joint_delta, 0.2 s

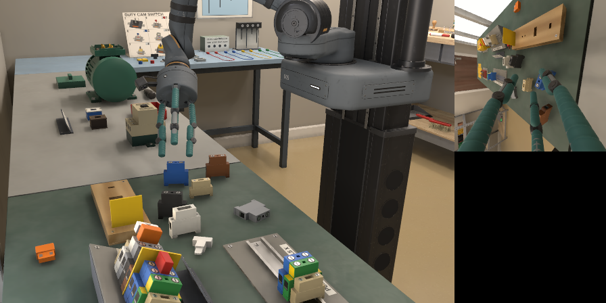R joints -34 84 53 115 35 66 23, 479 42 91, 27 71 -65, 70 -60 -38, 56. Torso joints 764. Base. Camera 756 975 437, -37 -86 -35, -92 40 1

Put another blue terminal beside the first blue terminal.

R491500528491524483487500 B500500500
